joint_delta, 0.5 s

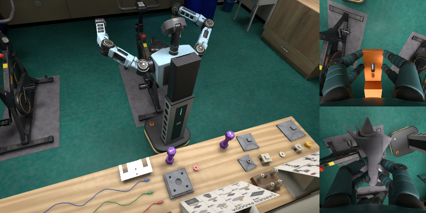R joints 115 51 -94 94 -73 104 64, 478 -248 272, 0 0 -100, -94 34 0, 6, tips 19 -11 130, 19 12 131, -19 10 132, -19 -10 129. L joints 118 45 -118 62 -70 93 111, 568 375 221, 0 0 -100, -15 99 0, 39, tips 19 28 131, 19 -27 130, -19 -27 131, -19 28 131. Torso joints 640. Base. Camera -901 623 1206, 54 -31 -78, -44 -89 4

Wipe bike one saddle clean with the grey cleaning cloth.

R502511501510501501497494t500522489i500466477m500464475r500530481 L510507500520496499513485t500482495i500533486m500534485r500465484 B468470475
